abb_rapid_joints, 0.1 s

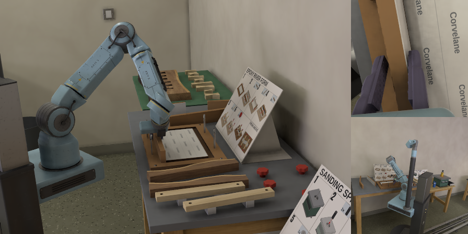R joints 4 47 -58 127 -79 -93 -140, 391 -198 58, 32 48 -82, 83 -56 0, 27. Torso joints 501. Base. Camera -709 -1527 693, 63 71 -31, 73 -68 -5
MoveAbsJ [4.1,46.6,-58.1,127.5,-79.0,-93.4,-140.4], vmax, fine, tool0;
g_MoveTo 26.5;
Set_torso [501.3];
Set_base [0.0,0.0,0.0];

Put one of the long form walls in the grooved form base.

MoveAbsJ [3.6,45.0,-59.0,127.0,-80.4,-93.6,-138.6], vmax, fine, tool0;
